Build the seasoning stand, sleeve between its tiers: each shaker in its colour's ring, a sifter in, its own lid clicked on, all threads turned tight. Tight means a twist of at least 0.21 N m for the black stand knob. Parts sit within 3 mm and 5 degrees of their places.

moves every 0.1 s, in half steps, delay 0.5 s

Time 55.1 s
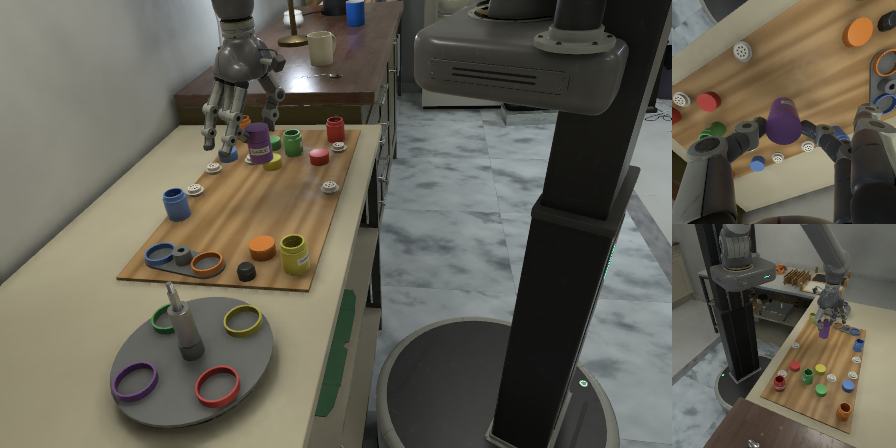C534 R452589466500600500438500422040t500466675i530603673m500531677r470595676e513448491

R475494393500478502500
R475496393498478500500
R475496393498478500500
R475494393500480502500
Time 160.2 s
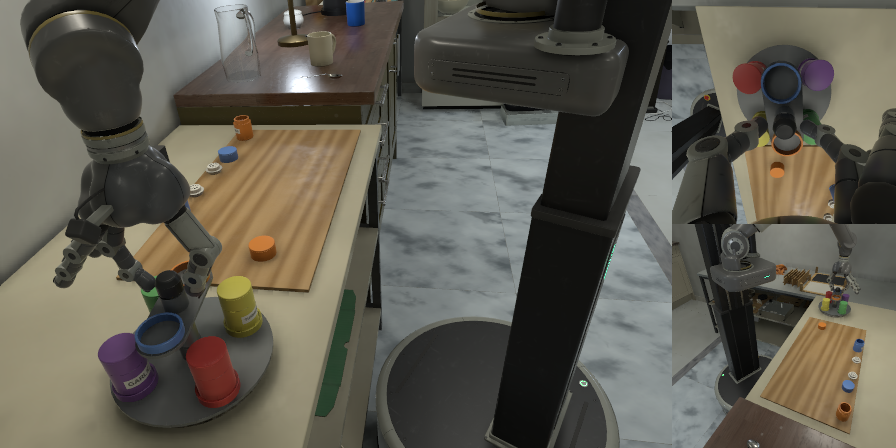C534 R441592360499600500400499502043t500466676i530624657m500533678r470624657e497459411

R500500502500398498500e477516534
R500502502500398498500
R498500500500398500500
R500500498500398500500
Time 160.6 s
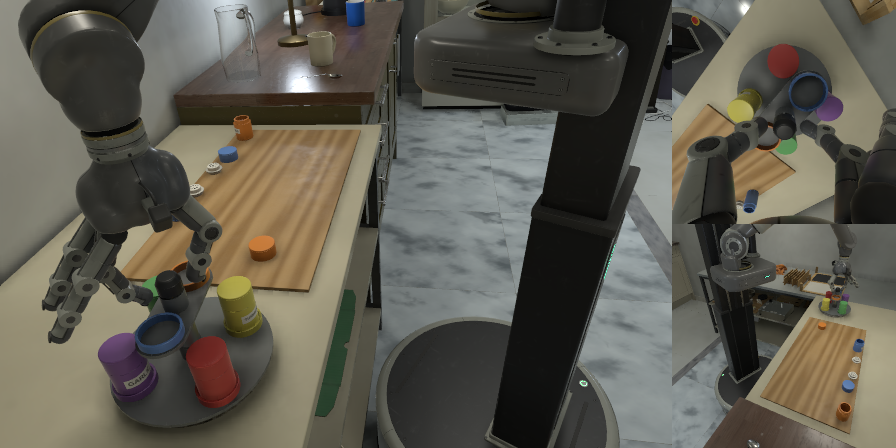C534 R441592360499600500422500437043t500466676i530624657m500533678r470625657e494460415

R500500498500396500500
R498500500500400500500t500504500m500496500
R500500500500414500500t500511500m500489500
R500500500500430500500t500506499i500498501m500491498r500498502
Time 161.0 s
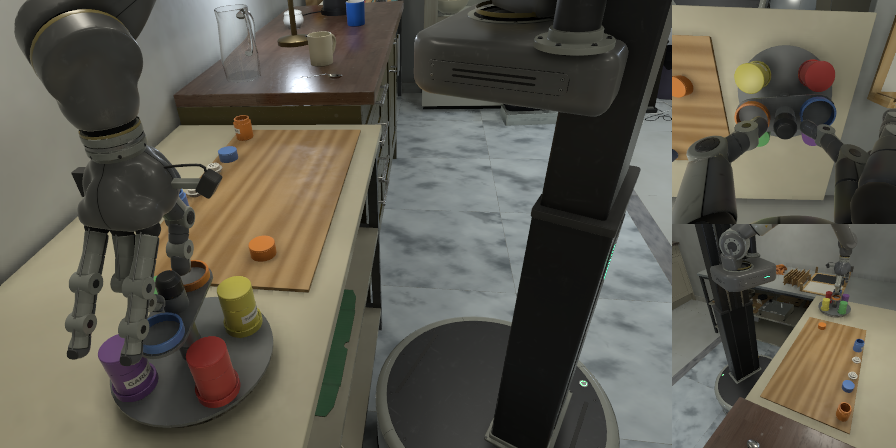C534 R440592360500600500500500400043t500465676i530624657m500533678r470625657e489464423

R500498500500458500500t500502500i500501500m500498500r500500501
R500500500500484500500t500502500m500497500
R500500502500496500500t500512496i500497503m500482494r500496503
R500500502500504500500t500522492i500494505m500467486r500494505
